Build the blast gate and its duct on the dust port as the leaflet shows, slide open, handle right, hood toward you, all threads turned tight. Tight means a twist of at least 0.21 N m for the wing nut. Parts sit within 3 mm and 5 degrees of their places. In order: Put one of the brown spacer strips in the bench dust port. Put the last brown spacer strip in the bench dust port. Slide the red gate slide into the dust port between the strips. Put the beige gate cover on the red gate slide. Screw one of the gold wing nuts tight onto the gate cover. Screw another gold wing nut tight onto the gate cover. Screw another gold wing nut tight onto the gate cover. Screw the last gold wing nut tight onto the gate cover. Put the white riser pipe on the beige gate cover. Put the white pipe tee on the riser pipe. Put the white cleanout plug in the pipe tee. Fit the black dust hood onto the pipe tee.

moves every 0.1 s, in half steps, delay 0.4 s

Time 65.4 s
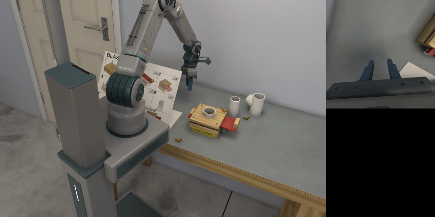C537 R536720588500600500516500401034e496594548

R431510587502434501500
R431510587502434501500
R431512585500434500500
R431512585501434498500
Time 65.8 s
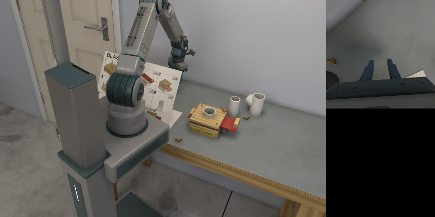C537 R521723607500600499561500421034e491599554

R431512585503434499500
R435512580502438501500
R452520559502454501500
R471526536502472501500
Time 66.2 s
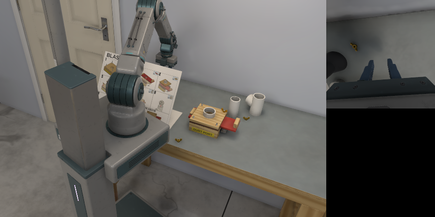C537 R507725625500600499591500458034e487608561

R488518515500488500500
R496506505
R500500500
hold
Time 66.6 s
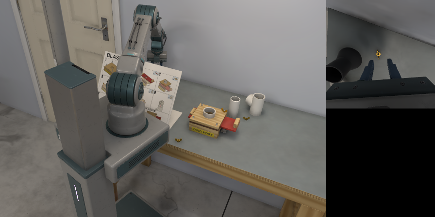C537 R496729639500600500600500496034e483619567

hold
hold
R500524500
R500546500502498501500
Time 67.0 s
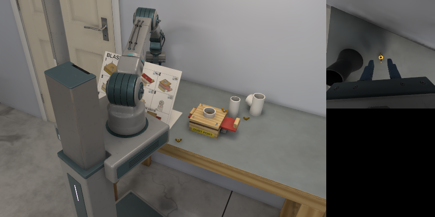C537 R495730641500600499600500499034e483623569

R501554498
R502542501
R500524500500500500500
hold
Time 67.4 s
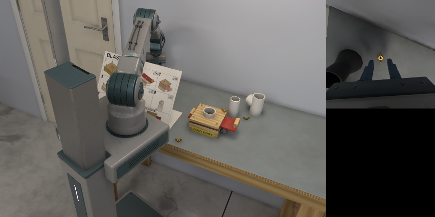C537 R495733640500600499600500499034e483624569

R500500500
R501500498500500500466
hold
hold
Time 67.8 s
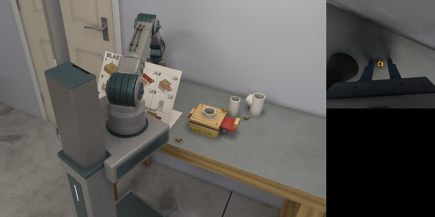C537 R495741641500600500600500500034e483630571

hold
hold
hold
R506480489500496500500
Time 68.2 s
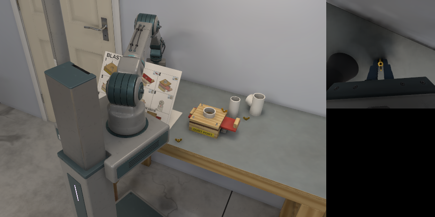C537 R495741640500600500600500500012e483630571

R516460476500490500500
R533458446500482500500
R548470418500472500500
R558478404500466500500
R560476403499464502500e546432451
R560476403499464502500e545438449
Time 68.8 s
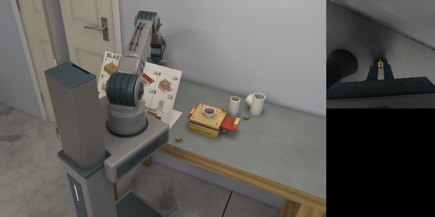C537 R496737638500600500600500503012e485625569

R561476401500466500500e549442444
R559476400498466499500
R558476402498466499500
R558478402500464500500
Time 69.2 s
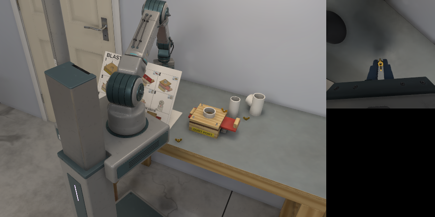C537 R505732623500600500598500522012e494610560

R561478401500464500500
R561478401500464500500
R560478403500466500500
R560476403500466500500
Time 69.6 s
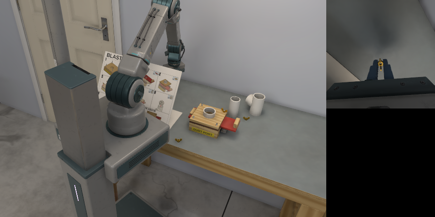C537 R519727600499600500588501548012e504599548

R561476401500466500500
R558478402500466500500
R554482409500468500500
R544496429500474500500
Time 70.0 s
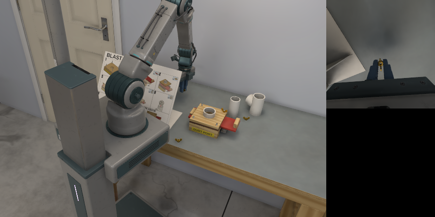C537 R531722579499600500572501569012e513591533

R528510453500482500500
R512512479
R505504493498498499500
hold
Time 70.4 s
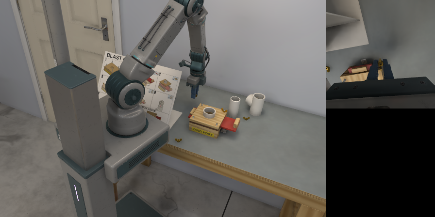C537 R543717559499600500553500585012e521585517

hold
R515504495
R526508488499500497500
R523512490
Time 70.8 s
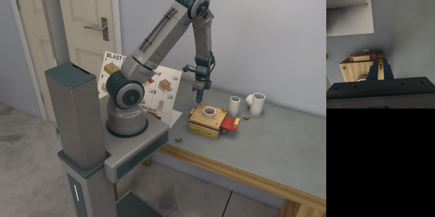C537 R547719552499600500546501589012e524586512

R510514495
R501514498
R500516500
hold
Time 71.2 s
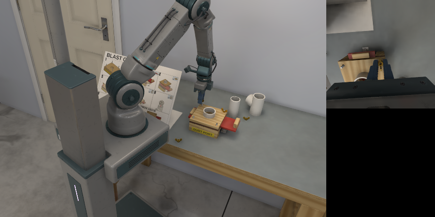C537 R550720551499600499546501589012e525587512

hold
R500504500502546501500
R500504500502584501528
R500504500500570500500
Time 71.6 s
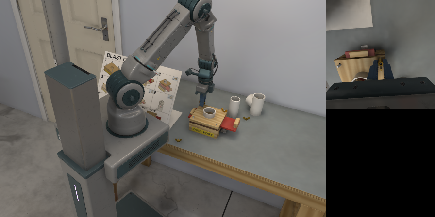C537 R551723551500600499546501589012e526589513

hold
hold
R500500504
R496500522
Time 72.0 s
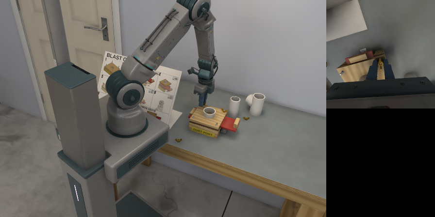C537 R551723551500600500570501572030e525588515

R494500538498502499500
R502498539
R516500532
R526500523
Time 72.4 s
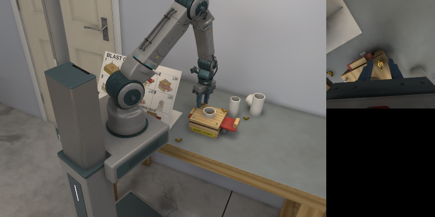C537 R551723551500600499578501562040e524588517

R530500516
R532500499
R534498479
R533498463
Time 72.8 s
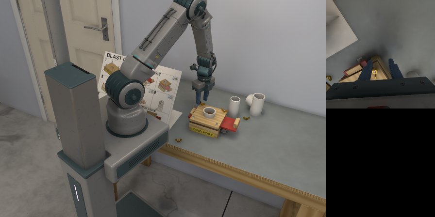C537 R551723557500600498579501562041e524590521

R526500461501500498500
R507500464
R487500472
R475500476
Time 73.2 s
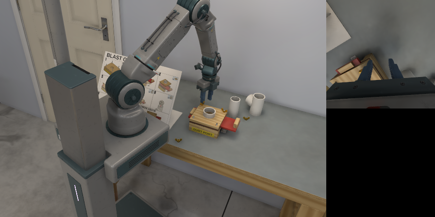C537 R557723558500600498579501562041e527592520

R471500480
R467500498
R464500521
R467500537
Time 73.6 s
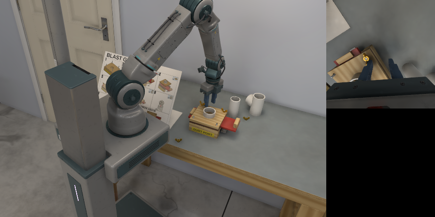C537 R560723552501600499579500562040e527591516

R472500541
R491498535
R513500528
R528500523
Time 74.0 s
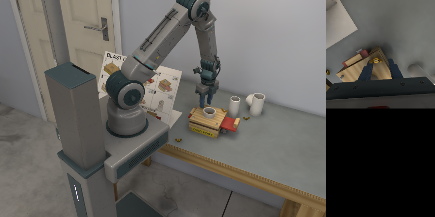C537 R554723551501600499579500562040e525589517

R532500518
R532500499
R532500478
R531500463
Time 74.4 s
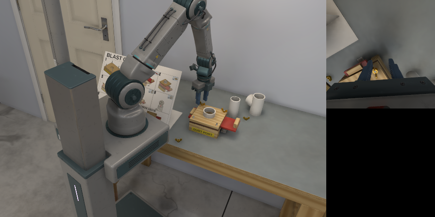C537 R551723558501600499579500562041e523590521

R526500459
R510500463
R488498470
R475498476
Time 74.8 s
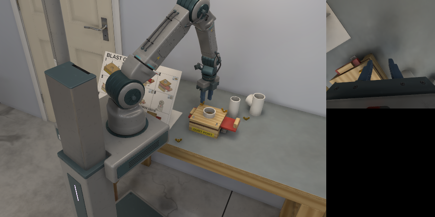C537 R557723558500600499579500562040e526592520

R471498480
R466500500
R466500521
R469500537
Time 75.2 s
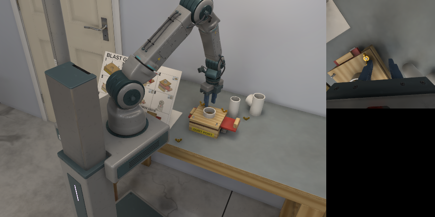C537 R559723552501600499579500562040e528591516

R474500541
R490500537
R513500528
R525500524
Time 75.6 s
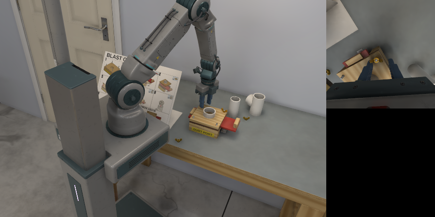C537 R554723551501600499579500562040e525589517

R530500518
R532500499
R534500477e514504486
R531500463e512500481
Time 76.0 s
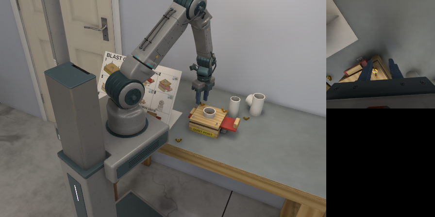C537 R551723558501600498579500562041e523590521

R526500461
R507500464
R488498470
R475498476
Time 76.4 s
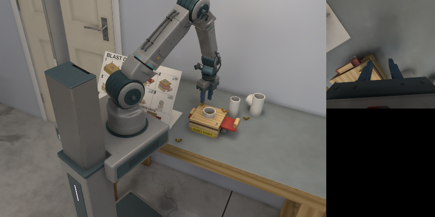C537 R557723558500600499579500562040e526592520

R470498482
R466500500
R466500521
R468502535
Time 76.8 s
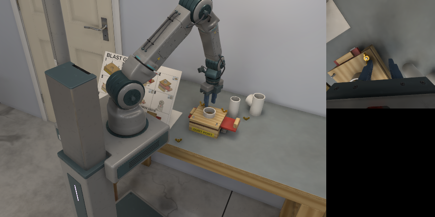C537 R560723552500600499579500562040e527591516

R473502539
R491500535
R513500528
R528500523
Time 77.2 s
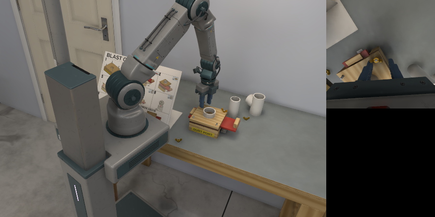C537 R554723551501600499579500562040e524589517

R532500518
R534498500
R534498479
R531498463
